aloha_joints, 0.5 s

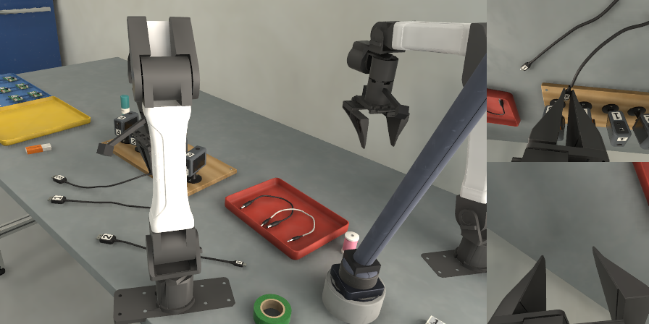R joints 16 15 85 81 91 16, 340 -212 134, -1 -3 -100, 1 100 -3, 75. L joints -4 11 103 60 76 -66, 385 318 68, 10 -23 -97, 89 45 -1, 10. Camera -471 347 563, 84 -24 -48, -23 -97 7
[-0.061, 0.199, 1.797, 1.053, 1.330, -1.156, 0.13, 0.278, 0.261, 1.480, 1.416, 1.595, 0.284, 1.00]

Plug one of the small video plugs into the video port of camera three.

[0.095, 0.057, 1.894, 0.977, 1.428, -0.582, 0.00, 0.278, 0.261, 1.480, 1.416, 1.595, 0.284, 1.00]
